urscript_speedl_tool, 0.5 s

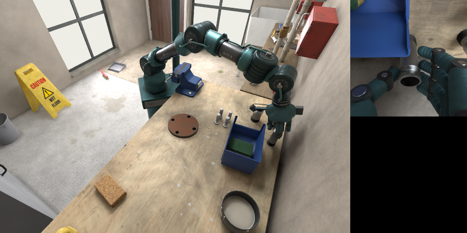R 425 561 461, 28 95 -13, 42 0 91, 27, tips 0 -23 143, 35 21 146, 12 23 147, -12 21 146, -35 21 146. Camera 650, -1 71 70, 100 1 0

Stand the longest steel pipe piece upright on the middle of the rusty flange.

speedl(in_tool([-0.020, -0.002, -0.103, -0.04, -0.02, 0.00]), a=5)
rq_move(235)
set_thumb([0.000, 0.001, 0.000])
set_index([0.000, -0.003, -0.002])
set_middle([0.000, -0.008, -0.002])
set_ring([0.000, -0.005, -0.003])
set_little([0.000, -0.003, -0.002])
